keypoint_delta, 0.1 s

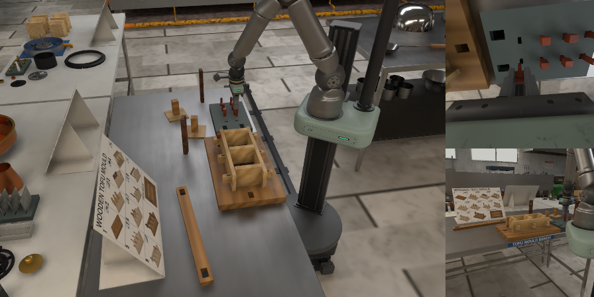R 54 853 1438, -1 100 0, -16 0 99, 15. Base. Camera 969, 0 61 79, 100 1 0

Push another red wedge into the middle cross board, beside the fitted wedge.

R494454472499501515503501486 B500500500
